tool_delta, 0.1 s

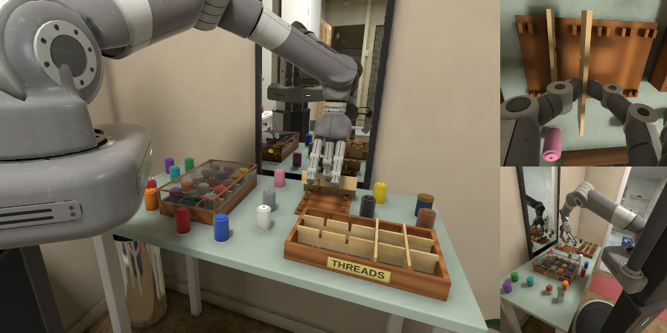R 228 286 772, -4 99 -10, -39 -11 -91, 0, tips 0 -12 175, 30 112 167, 0 10 177, -30 114 165. Base. Camera 375, 0 32 95, 100 1 0

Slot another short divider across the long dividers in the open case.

R504513465500501495500t500521489i500494504m500468481r500492505 B500500500
